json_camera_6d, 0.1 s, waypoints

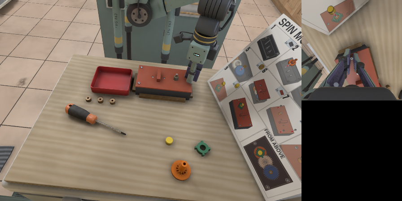R 137 -80 639, -8 63 77, -45 67 -59, 7. Base. Camera 516, 7 -63 -78
{"arm": {"position": [0.137, -0.080, 0.639], "rotation": [0.890, 0.394, -0.232, -0.450, 0.671, -0.589], "gripper": 0.007}, "base": [0.000, 0.000, 0.000]}

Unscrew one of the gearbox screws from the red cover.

{"arm": {"position": [0.137, -0.084, 0.642], "rotation": [0.862, -0.350, 0.367, 0.501, 0.693, -0.518], "gripper": 0.000}, "base": [0.000, -0.001, 0.000]}
